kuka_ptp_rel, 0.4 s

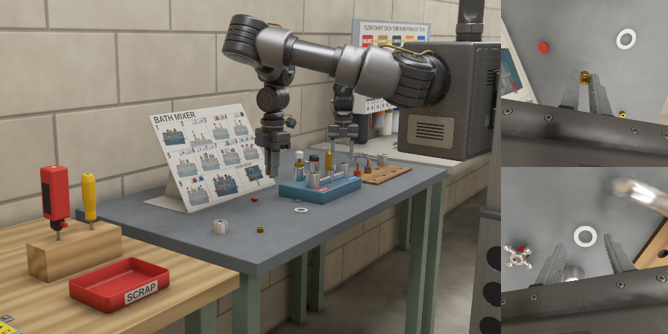R joints 94 21 -126 47 -65 25 -8, 667 -355 865, 0 -1 -100, -78 -63 0, 56. L joints 108 33 -117 114 -68 6 -114, 485 245 930, 1 0 -100, -98 20 -1, 14. Torso joints 727. Base. Camera -585 1430 1304, 68 -70 -22, -72 -70 1

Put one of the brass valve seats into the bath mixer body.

R: PTP_REL {A1 -0.02, A2 -0.02, A3 -0.03, A4 -0.07, A5 0.01, A6 0.05, A7 -0.03}
L: PTP_REL {A1 -0.03, A2 -11.72, A3 4.66, A4 0.72, A5 -0.57, A6 1.73, A7 13.02}
L: GRIP(8.7)
